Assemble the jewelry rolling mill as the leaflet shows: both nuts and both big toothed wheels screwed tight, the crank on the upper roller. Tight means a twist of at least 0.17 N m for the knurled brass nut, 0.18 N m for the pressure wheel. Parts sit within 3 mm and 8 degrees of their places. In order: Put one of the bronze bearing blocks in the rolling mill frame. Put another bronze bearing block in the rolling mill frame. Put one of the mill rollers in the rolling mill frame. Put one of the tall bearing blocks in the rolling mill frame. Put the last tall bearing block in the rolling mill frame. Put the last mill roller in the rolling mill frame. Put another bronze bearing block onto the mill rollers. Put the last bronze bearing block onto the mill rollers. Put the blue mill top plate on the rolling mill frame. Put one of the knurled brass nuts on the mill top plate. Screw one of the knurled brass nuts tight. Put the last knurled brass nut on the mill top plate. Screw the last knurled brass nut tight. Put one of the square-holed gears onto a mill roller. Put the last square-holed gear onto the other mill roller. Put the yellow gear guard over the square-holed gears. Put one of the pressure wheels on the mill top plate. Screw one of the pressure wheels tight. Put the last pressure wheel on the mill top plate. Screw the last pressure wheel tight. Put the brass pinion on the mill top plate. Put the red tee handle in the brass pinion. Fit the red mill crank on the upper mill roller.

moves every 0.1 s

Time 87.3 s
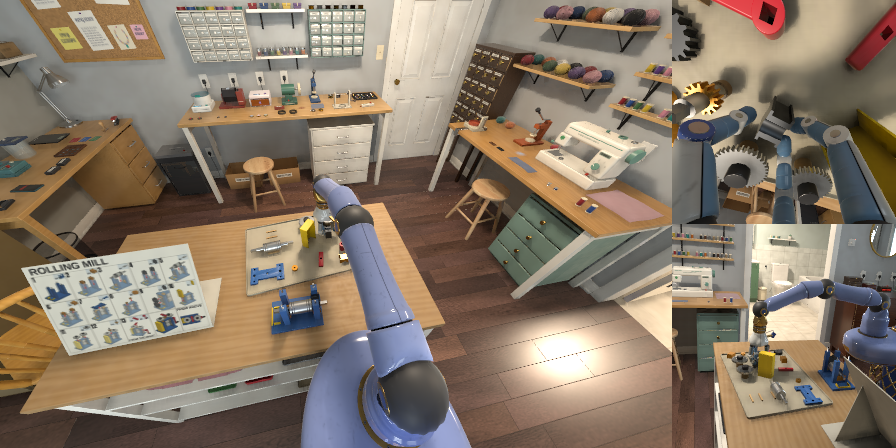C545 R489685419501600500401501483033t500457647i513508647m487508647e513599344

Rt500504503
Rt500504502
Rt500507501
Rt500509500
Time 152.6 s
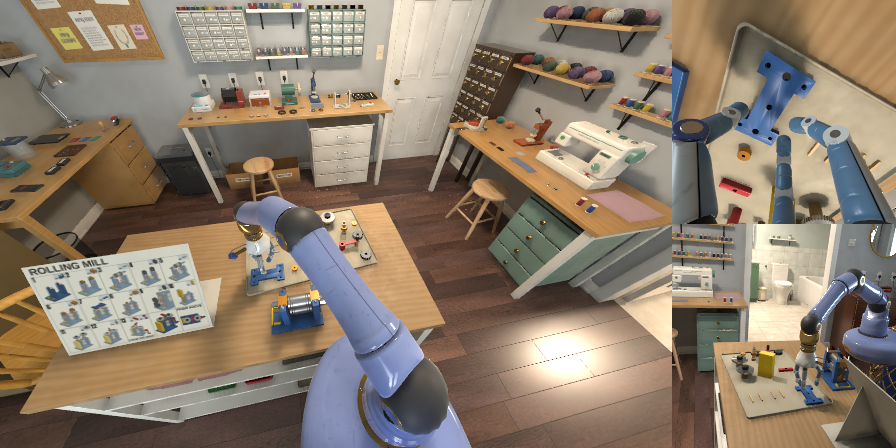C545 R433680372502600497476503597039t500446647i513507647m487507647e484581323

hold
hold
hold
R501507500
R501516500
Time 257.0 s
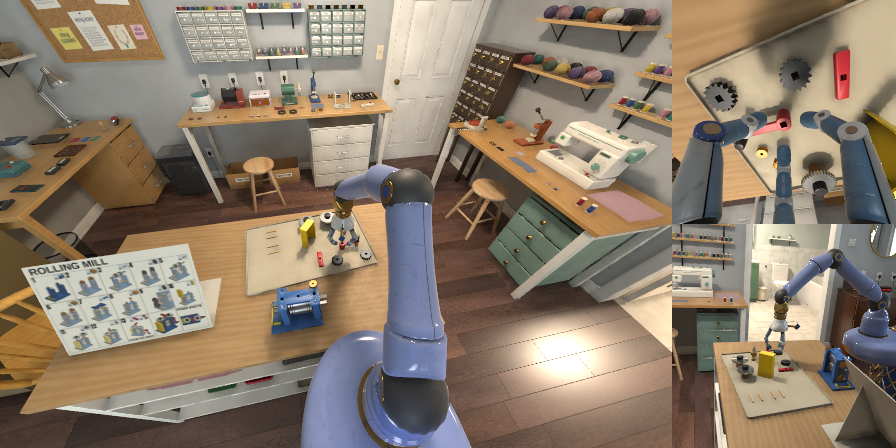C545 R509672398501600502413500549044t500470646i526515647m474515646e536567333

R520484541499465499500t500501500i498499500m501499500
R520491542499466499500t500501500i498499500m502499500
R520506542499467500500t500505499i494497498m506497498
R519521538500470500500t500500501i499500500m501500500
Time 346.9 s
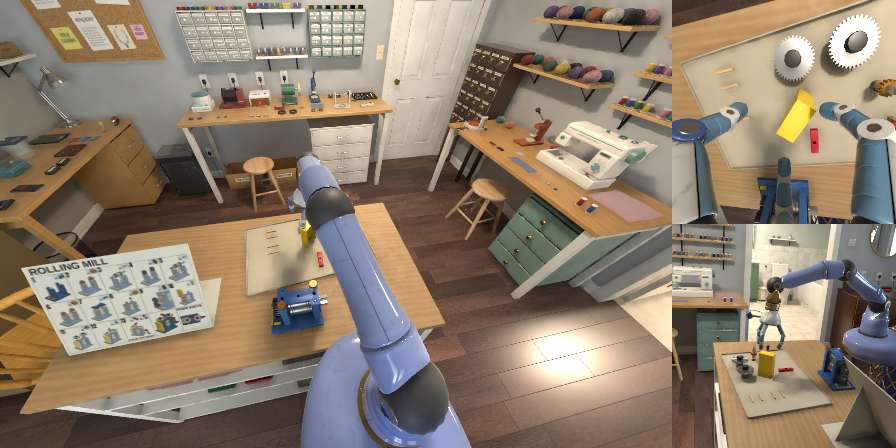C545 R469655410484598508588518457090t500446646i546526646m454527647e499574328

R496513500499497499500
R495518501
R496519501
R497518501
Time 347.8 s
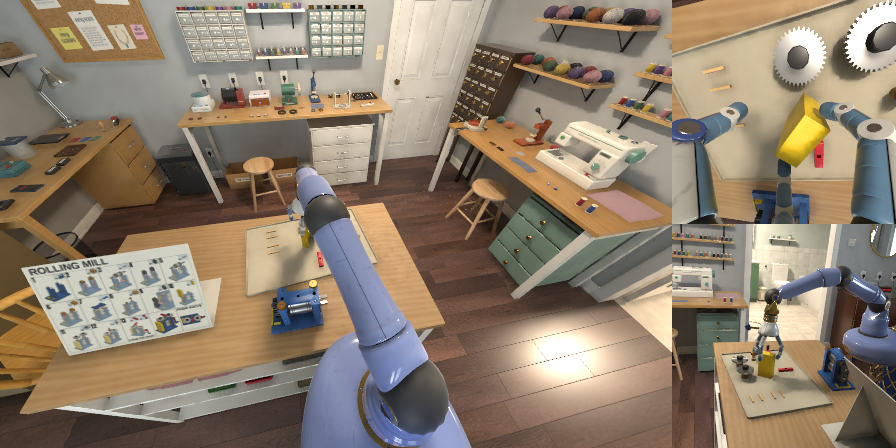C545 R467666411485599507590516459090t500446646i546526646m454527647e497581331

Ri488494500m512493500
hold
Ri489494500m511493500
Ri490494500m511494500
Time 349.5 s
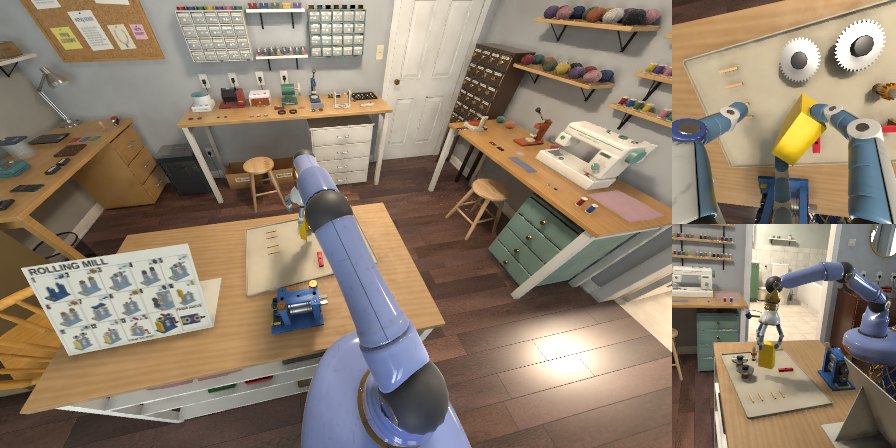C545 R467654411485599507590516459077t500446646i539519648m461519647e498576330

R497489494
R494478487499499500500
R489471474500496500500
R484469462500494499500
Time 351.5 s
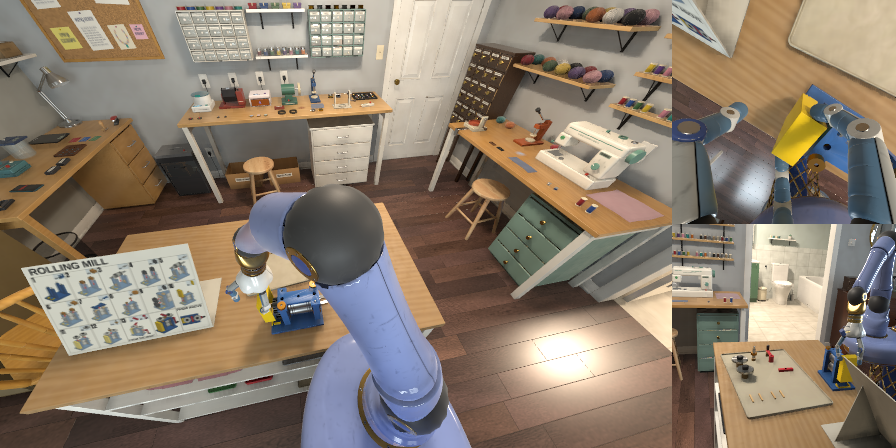C545 R445656324481598496596519519077t500447646i539519648m461519647e502540284

R507516499
R503505500500500500500
hold
hold
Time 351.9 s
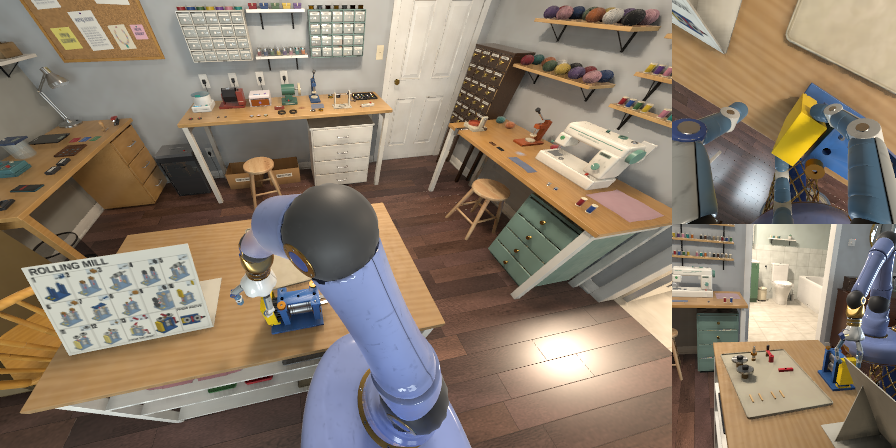C545 R446659324481598496596519520077t500446646i539519648m461519647e501541286

hold
R502501501
R505503502
R507504502
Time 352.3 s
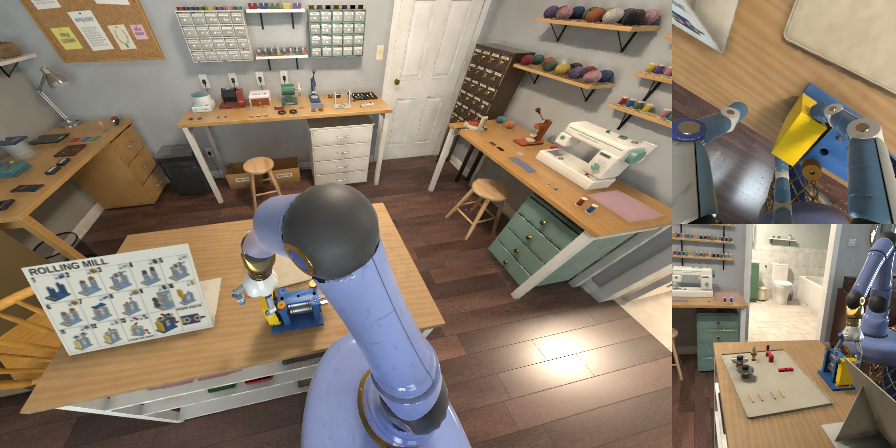C545 R447660324481598496596519520077t500446646i539519648m461519647e501541286

R507503502
hold
R501500500
hold
hold
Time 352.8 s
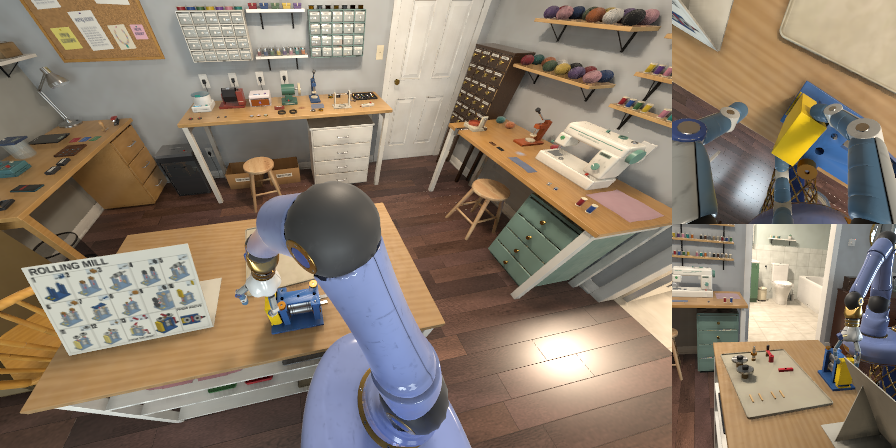C545 R448660324481598496596519520077t500447646i539519648m461519647e501541287

hold
R500501500500500501500
R500502500
R500504500500500501500
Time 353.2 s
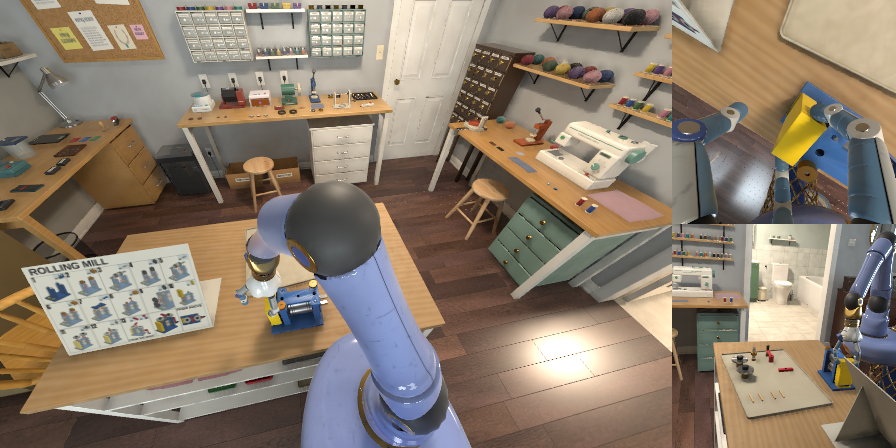C545 R448661324480598496596520520077t500446646i539519648m461519647e501541287

R500506499
R501507500
R501506500
R500505500
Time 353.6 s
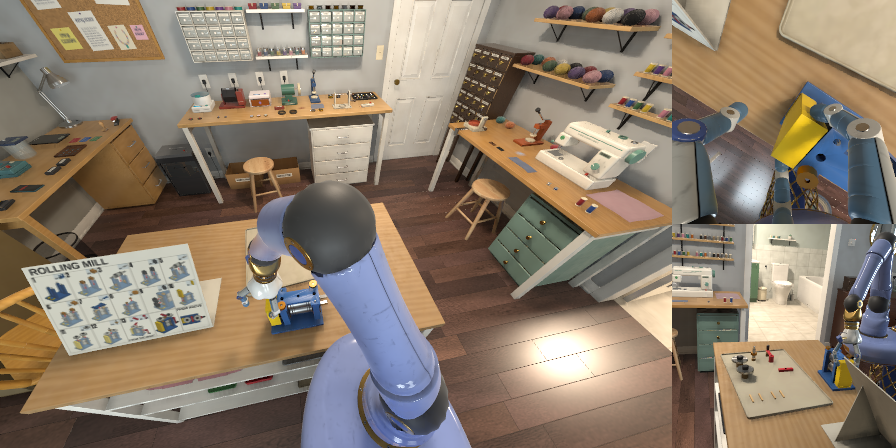C545 R448664324480598496596521520077t500447646i538519648m461518647e500542288

hold
R500501500
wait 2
R500497500
R500493500
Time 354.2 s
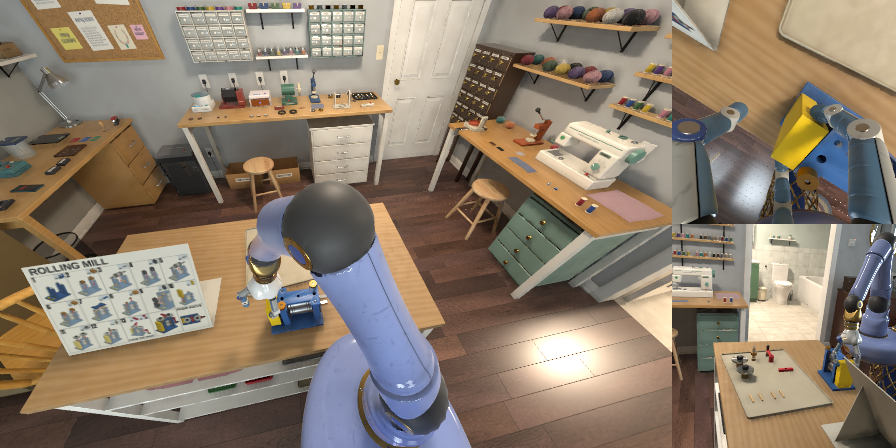C545 R448664324480598496596521520076t500446646i538520647m462518647e500542288

R500491500
R501491500
R501494500
R500498500
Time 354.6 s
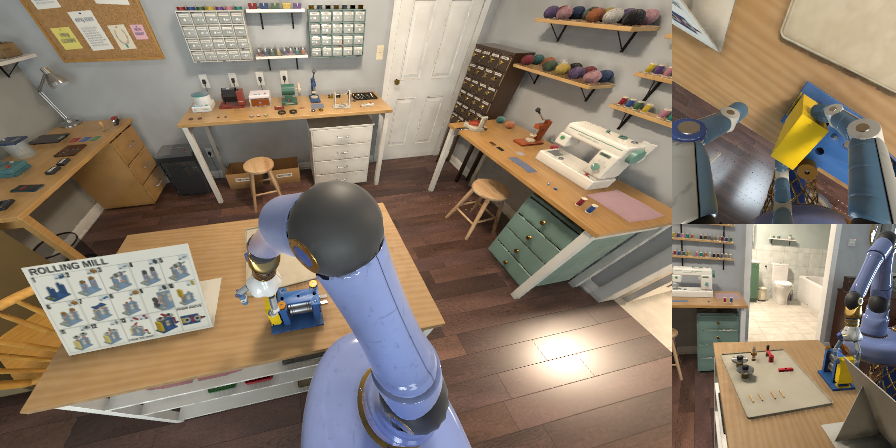C545 R448660324480598496596521520077t500446646i539520648m462519647e502541287

hold
hold
hold
R499502500
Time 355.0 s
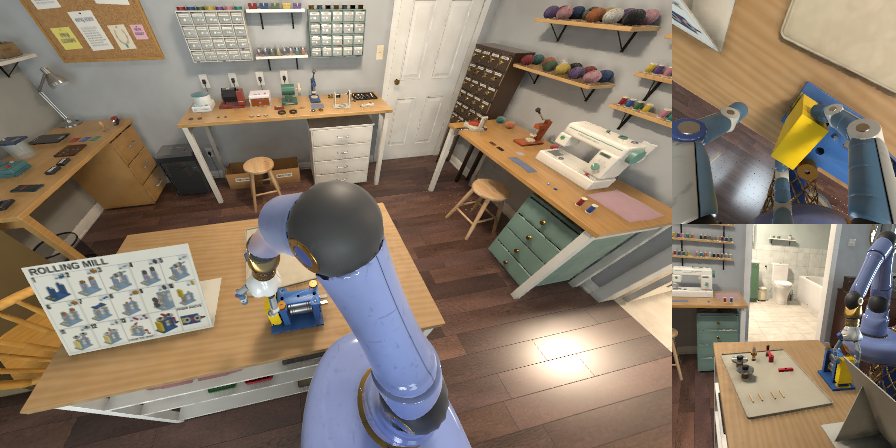C545 R448660324480598496596521520077t500446646i539520648m462519647e502541287

R499505500
R499507500
R500508500501500500500
R500508500
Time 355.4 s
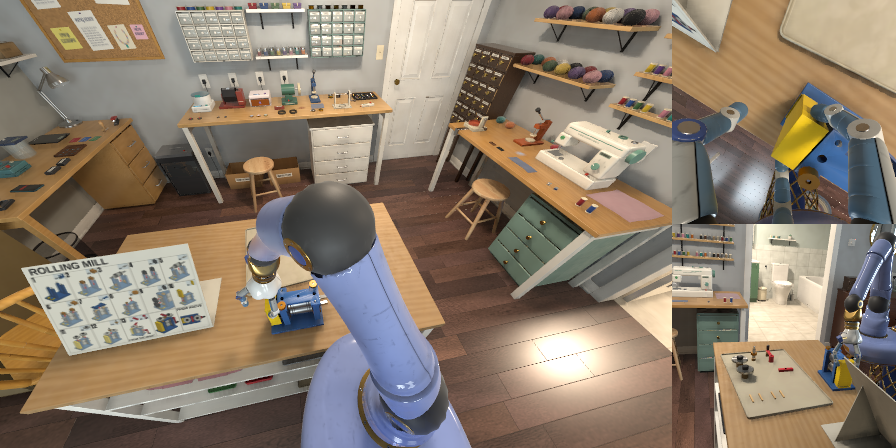C545 R448663324480598497596521520077t500446646i539520648m462519647e500542288

R500507500
R500505500
R500503500
hold
hold
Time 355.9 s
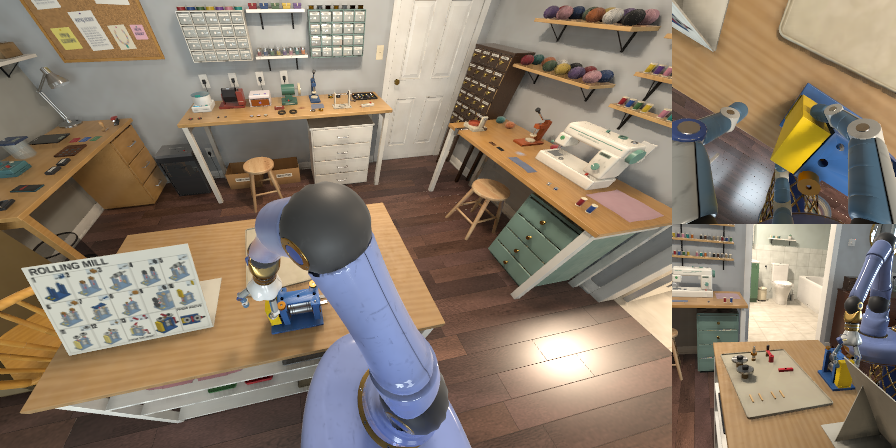C545 R448665324480598497596520520077t500446646i538520648m462518647e499543289

hold
R500497500
R500493500
R500491500
R500491500
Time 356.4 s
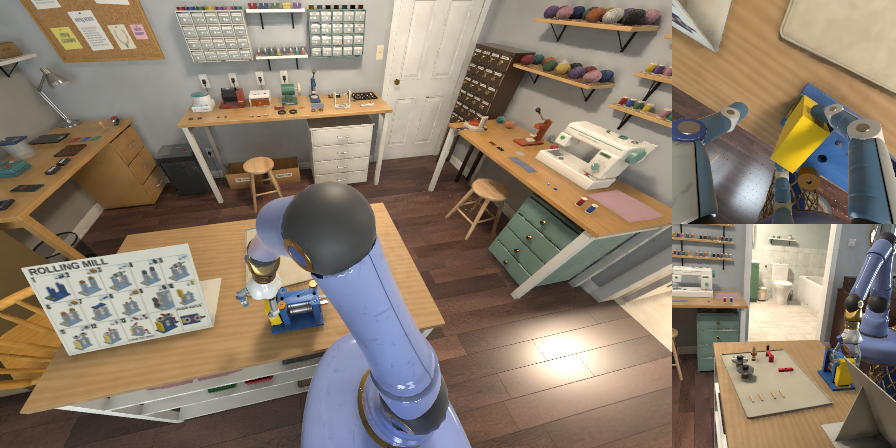C545 R448663324480598497596521520077t500446646i539520648m462519647e501542288

hold
R500498500
hold
hold
hold
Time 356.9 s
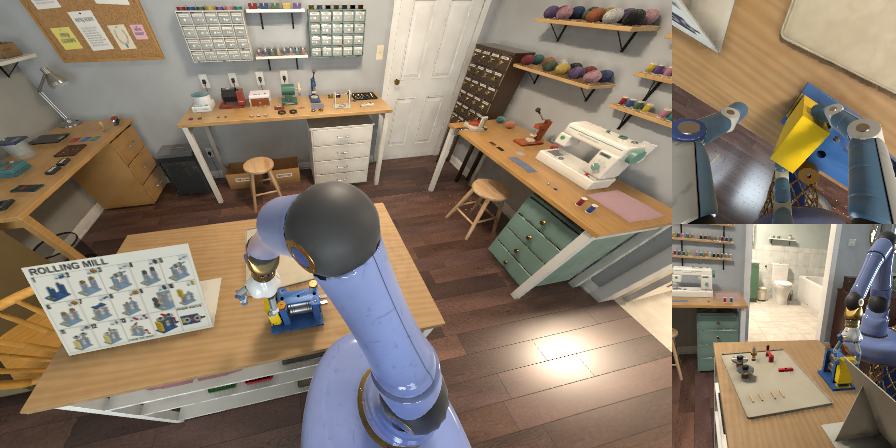C545 R448661324480598497596521520077t500446646i539520648m462519647e501541287

R500502500
R500505500499499500500
R500507500
R501508500500500501500
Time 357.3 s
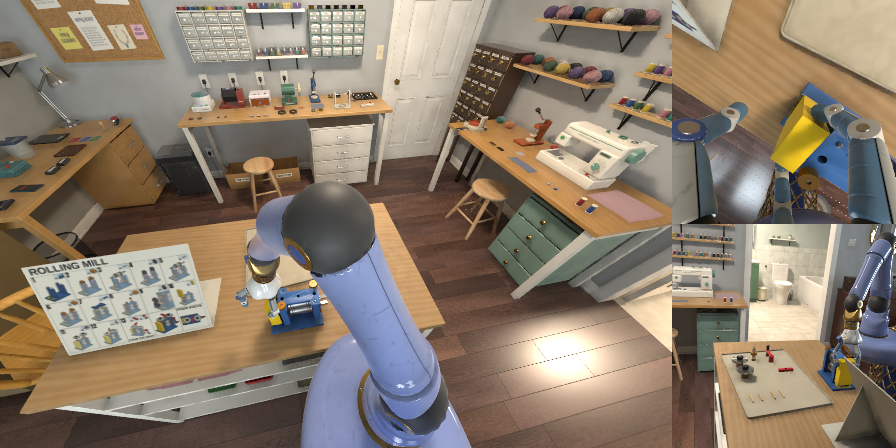C545 R448664324480598496596521521077t500446646i539520648m462519647e500542288

R501508500
R500507500
R500505500
hold
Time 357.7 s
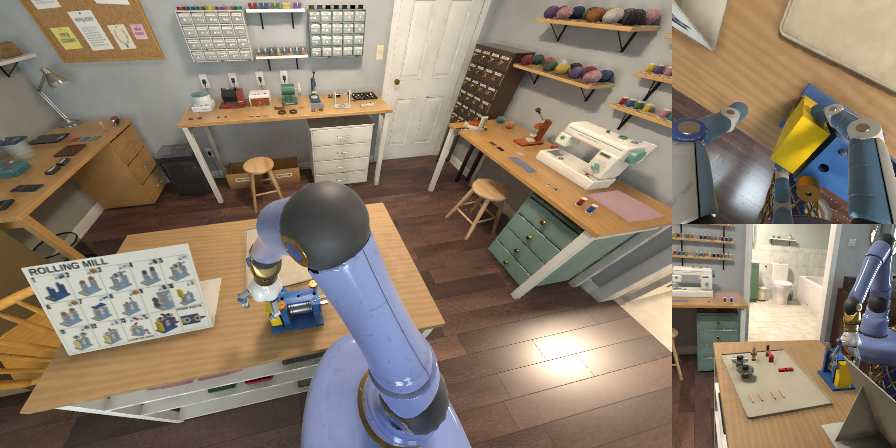C545 R448666324479598496595521521077t500446646i539520648m462518647e499543290

hold
hold
Ri509505500m490506500
Ri514508500m485508500
Ri515508500m485508500
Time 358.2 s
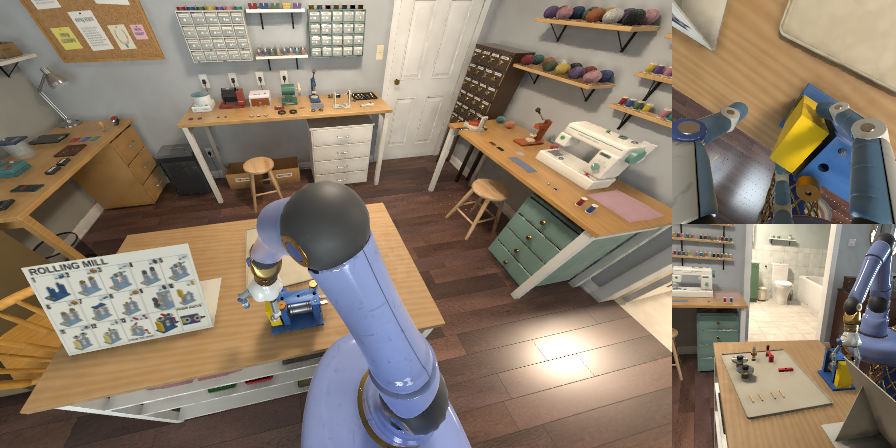C545 R448666324479598496595522521091t500446646i547525648m452524647e499543290

Ri509506499m490506499
Ri499501499m500502499
Ri495499499m505501500
hold
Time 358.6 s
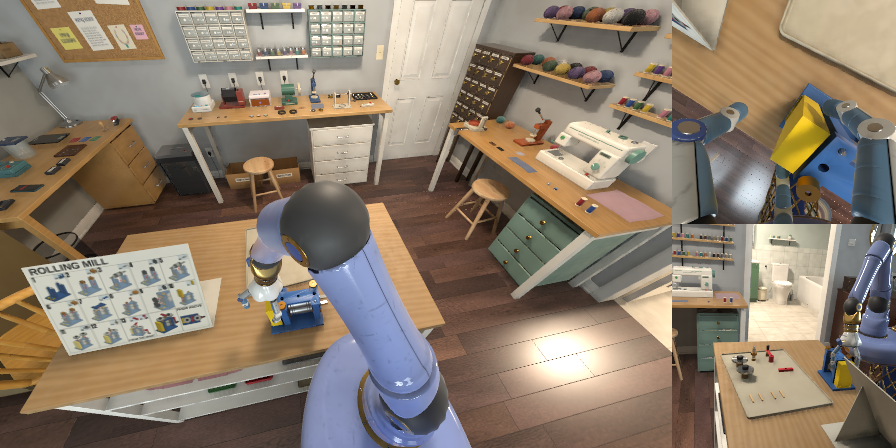C545 R448666324479598496595522521095t500447646i549527647m450527647e499543290

Rm504500500
hold
Ri499500500
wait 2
R500494500
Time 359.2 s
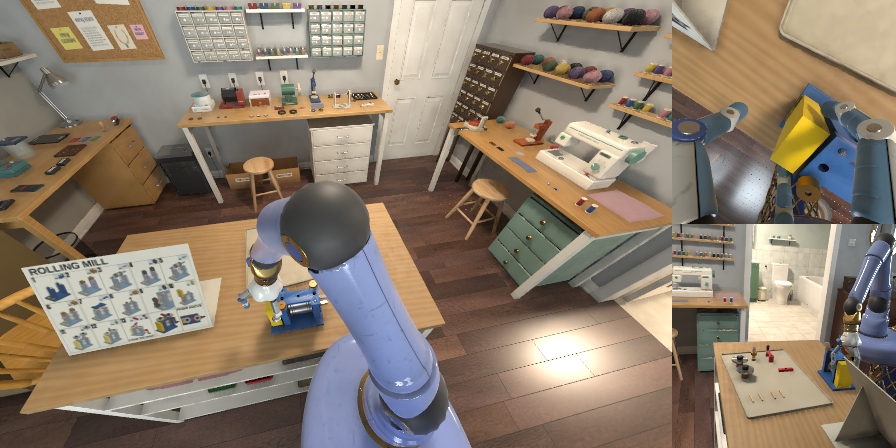C545 R448666324479598496595522521092t500447646i547527647m453527647e499543290

R500487500
R500485500
R500487500
R500492500
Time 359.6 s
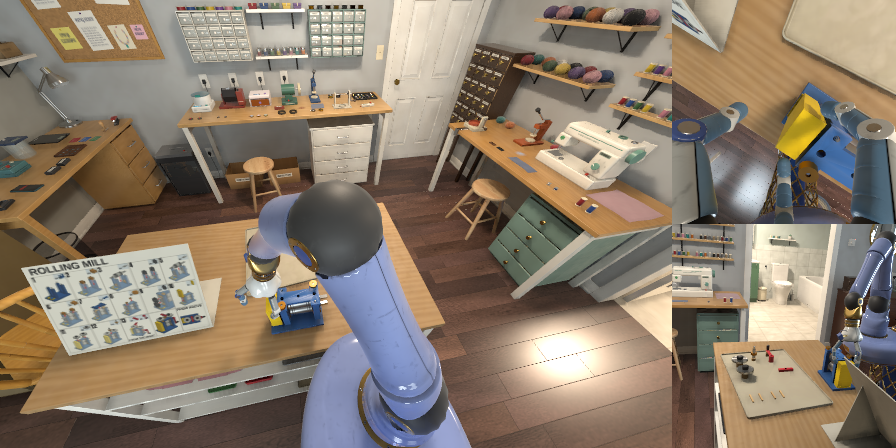C545 R448660324479598496595522521092t500447646i547527647m453527647e502541287

hold
hold
hold
R501489504t500506501i495498500m505497500
R503478511500499500500t500511501i491495500m510494500
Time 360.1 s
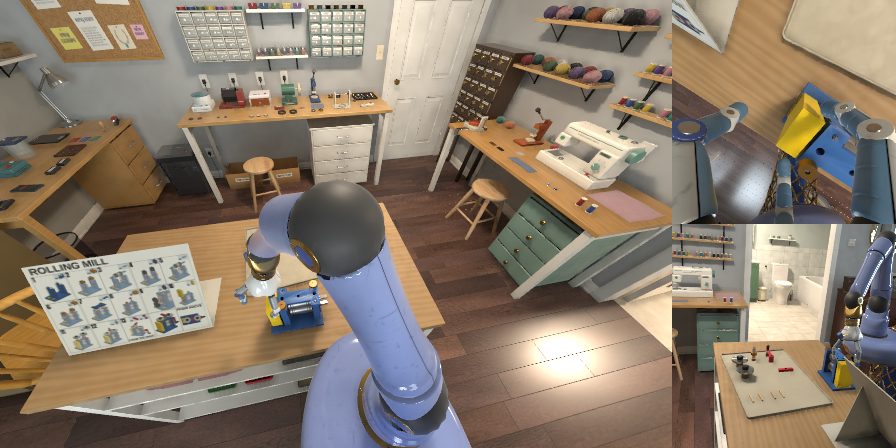C545 R448658325479598496595521521090t500448646i547527647m454527647e503540286

R507473527502498500500t500512500i490494500m510494500
R511476542504498499500t500512500i490494500m510494500
R514484552505498499500t500512500i490494500m510494500
R515493556506497499500t500512500i489494500m511494500
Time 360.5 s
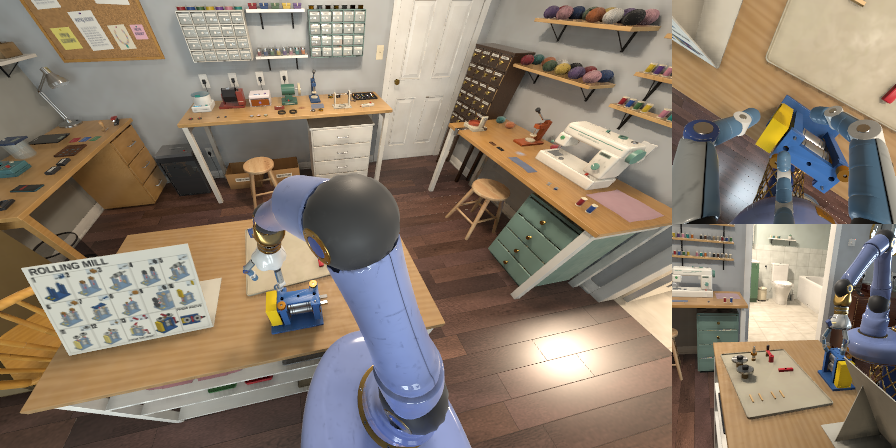C545 R452649341480598500595520524062t500463647i535520647m465520647e506540289

R516499558508496499500t500505500i489494500m510494500
R516503558509496499500t500505500i495497500m505497500
R516506559509496499500t500501500
R515508558509496499500t500508498i493496497m507496497
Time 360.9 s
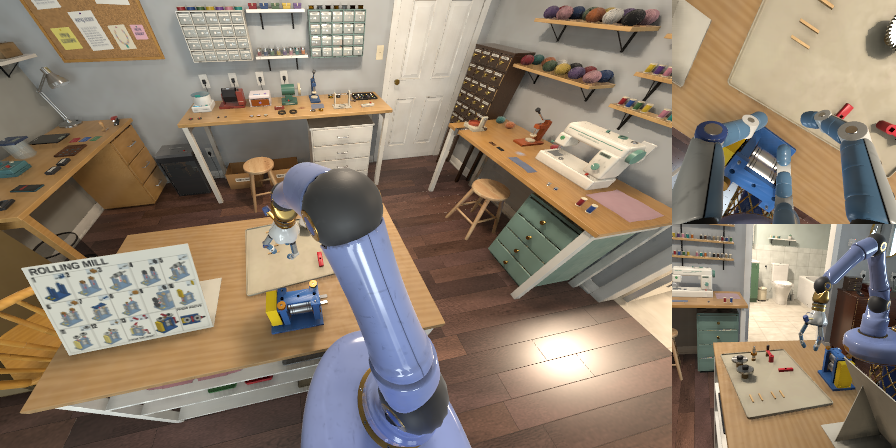C545 R458649364481598509594516531044t500470647i526515647m474515647e504545300

R515510558510495499500t500502500i498499500m502499500
R515512558510495498500t500505499i493496498m506496498
R515514557509496498500t500498501i501501501m498501501
R514515557509496499500
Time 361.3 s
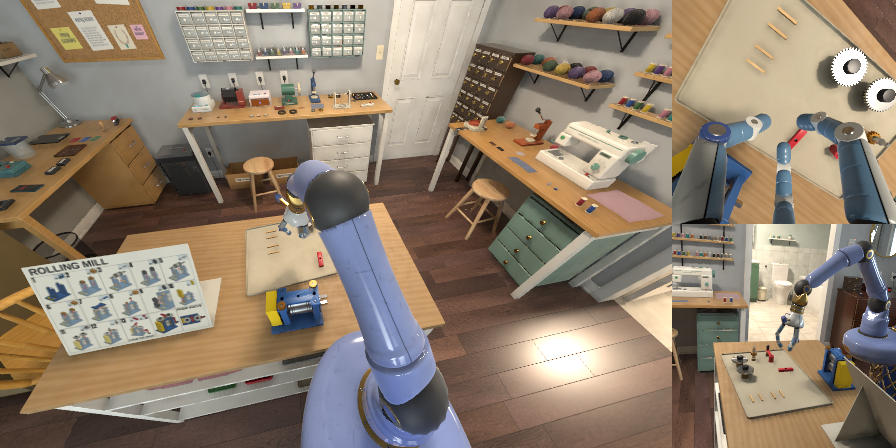C545 R465653389482597519591509539034t500475646i522513646m478512645e502554313

R514517557509496499500
R513518556509497498500
R512520555508498499500
R510522551506498499500i501500500
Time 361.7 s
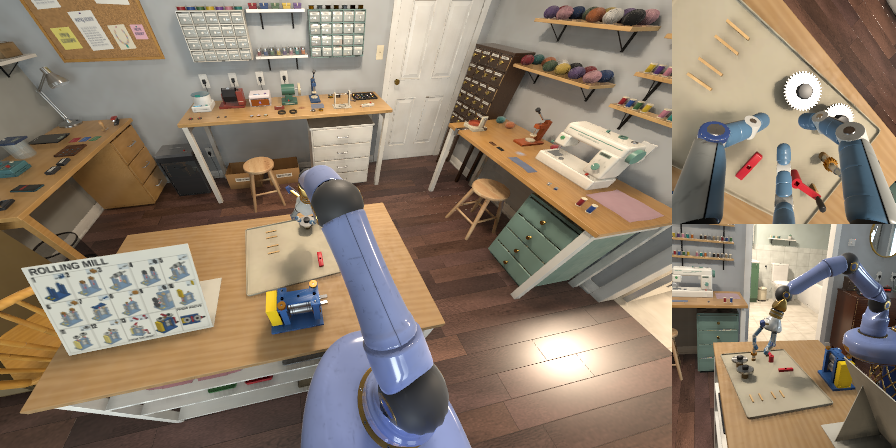C545 R471662417484594530589501545039t500472647i524514646m476514646e503569327

R507521539
R503518526503499500500
R501510513
R500504504
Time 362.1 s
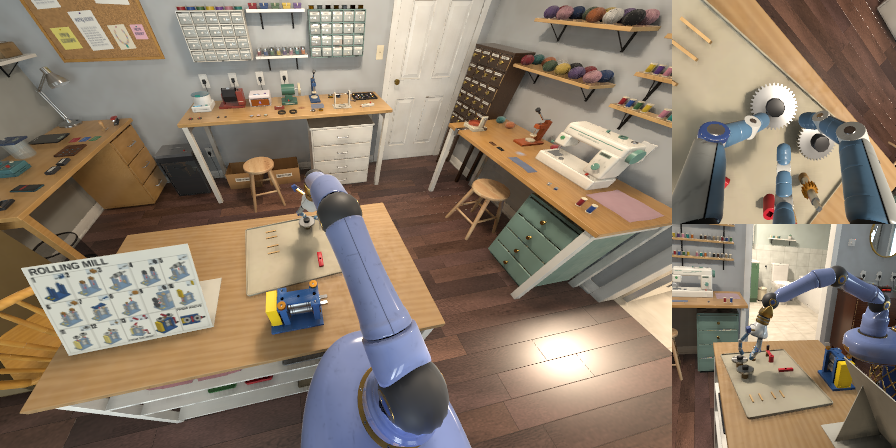C545 R473669429484593532588499547039t500472647i524514646m476514646e504582335

hold
R499500500
Rt500488500i493496501m507496501
Rt500486500i494497501m506497501
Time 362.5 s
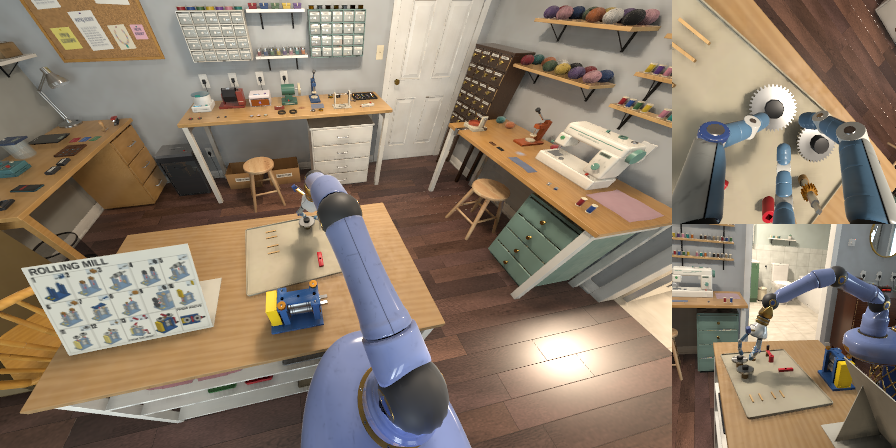C545 R473669429484593533588499547040t500470647i524513647m476513647e504582335

Ri494497501m506497501
Ri492495500m508496500
Ri493496499m507496499
hold
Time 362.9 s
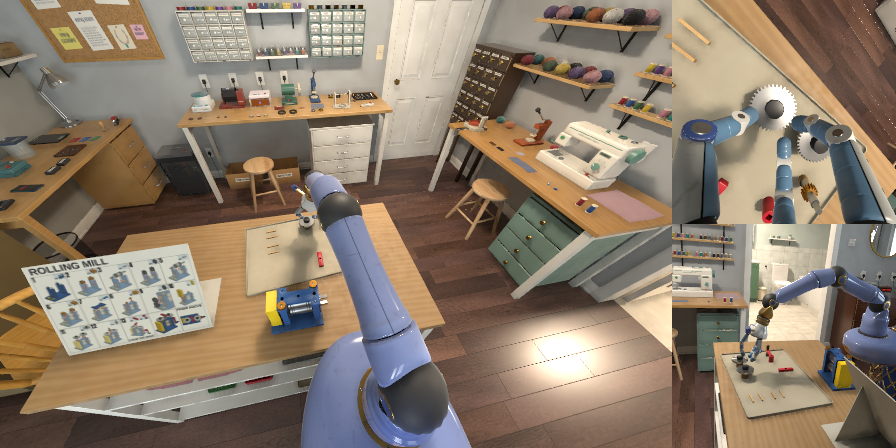C545 R473669429484593533588499547034t500459647i515508648m485509647e504582335

Rm503498499
hold
hold
hold
R499507503500501501500
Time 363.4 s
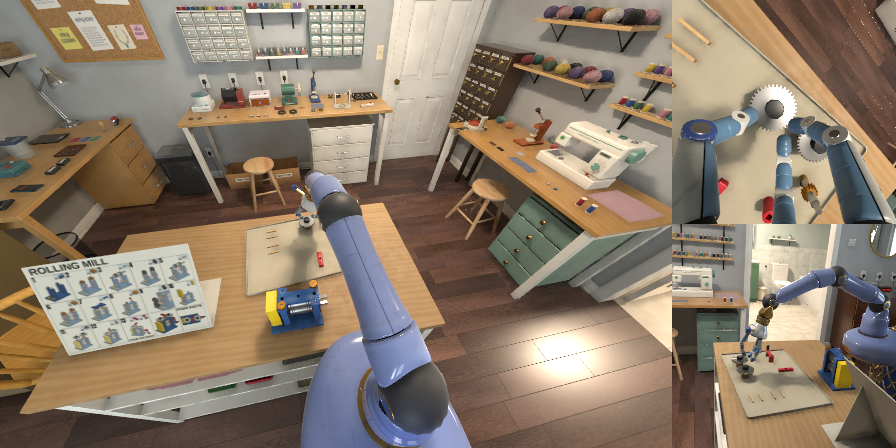C545 R473669429484593533588499547030t500459647i512507647m488507646e504582335

R498514506
R497519507
R496520507
R496516505
